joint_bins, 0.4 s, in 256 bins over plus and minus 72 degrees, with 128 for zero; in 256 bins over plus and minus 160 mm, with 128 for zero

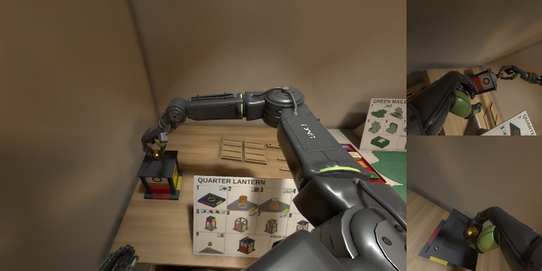R joints 92 34 -100 90 92 -44 -1, 540 -58 228, 0 -1 -100, 55 83 0, 21, tips 16 30 124, 24 67 125, 6 66 125, -10 41 57, -21 41 52. L joints -48 11 -4 125 118 -22 -12, 272 100 152, 42 -90 8, -88 -39 26, 26, tips 15 -27 124, 21 -67 125, 4 -67 126, -12 -68 122, -27 -70 109. Torso joints 465. Base. Camera 95 -38 681, 67 -34 -66, -45 -89 0

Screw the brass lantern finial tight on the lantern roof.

133 124 124 145 78 107 224 15 128 128 128 128 128 128 128 128 128 127 129 127 128 128 128 127 130 127 131 127 130 130 68 128 128 128 128 128 128 128 128 128 128 128 128 128 128 128 122 128 128 128
